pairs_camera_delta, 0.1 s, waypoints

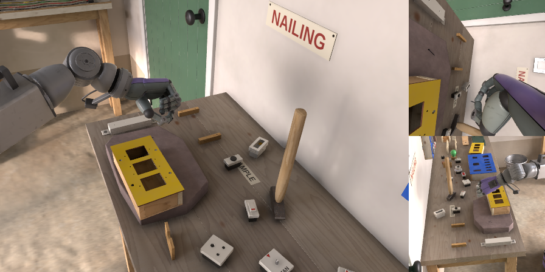R -70 -32 766, 62 78 9, 53 -50 68, 0, tips 17 43 102, 21 52 102, 7 34 81, -8 30 73, -17 31 65. Base. Camera 601, 3 -79 -62

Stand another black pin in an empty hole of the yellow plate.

position x=-1 y=+1 z=+0 rotation rx=+0.1 ry=+0.1 rz=+0.1 thumb thumb_x=+1 thumb_y=+2 thumb_z=-1 index index_x=+0 index_y=-3 index_z=-3 middle middle_x=+0 middle_y=+0 middle_z=+0 ring ring_x=+0 ring_y=+0 ring_z=-1 little little_x=+0 little_y=+1 little_z=+0 | base forward=+1 left=+1 turn_left=+0.0
